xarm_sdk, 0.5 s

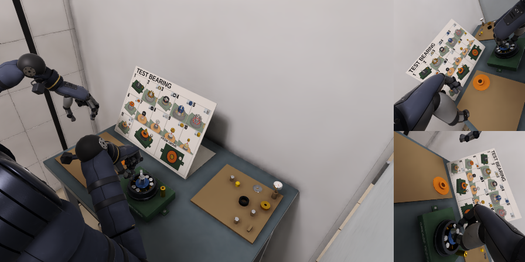R 426 -74 936, 15 -31 -94, 90 44 -1, 3, tips 16 33 124, 16 58 126, 7 44 68, -10 41 61, -21 40 55. L 484 195 1014, 0 0 -100, -77 63 0, 47, tips 15 -16 125, 24 -78 126, 7 -78 125, -10 -40 66, -21 -39 59. Base. Camera 20 -510 1568, 70 37 -62, 51 -86 6
right.set_servo_cartesian([426.0, -73.7, 936.5, -179.6, 20.0, 116.4])
right.set_gripper_position(23)
right.move_thumb(15.9, 33.3, 124.4)
right.move_index(16.0, 58.0, 126.0)
right.move_middle(6.7, 43.8, 68.3)
right.move_ring(-10.3, 40.7, 60.6)
right.move_little(-21.4, 40.3, 54.8)
left.set_servo_cartesian([484.4, 195.0, 1014.0, 180.0, 0.0, -129.2])
left.set_gripper_position(415)
left.move_thumb(14.8, -15.9, 124.6)
left.move_index(24.0, -77.7, 125.5)
left.move_middle(6.5, -77.9, 125.2)
left.move_ring(-9.7, -40.3, 65.8)
left.move_little(-21.3, -38.7, 59.3)
base.move(0.0, 0.0, 0.0)

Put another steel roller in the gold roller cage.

right.set_servo_cartesian([426.2, -73.6, 924.4, -179.7, 19.9, 116.4])
right.set_gripper_position(0)
right.move_thumb(15.9, 39.6, 122.6)
right.move_index(16.7, 52.3, 123.8)
right.move_middle(6.6, 43.7, 69.0)
right.move_ring(-10.5, 40.9, 60.6)
right.move_little(-20.6, 40.3, 55.4)
left.set_servo_cartesian([484.4, 195.3, 1013.9, 180.0, -0.1, -129.2])
left.set_gripper_position(418)
left.move_thumb(14.7, -16.0, 124.6)
left.move_index(24.0, -76.9, 125.6)
left.move_middle(6.6, -78.0, 125.2)
left.move_ring(-9.8, -40.7, 65.6)
left.move_little(-21.1, -38.7, 59.5)
base.move(0.1, 0.0, 0.0)
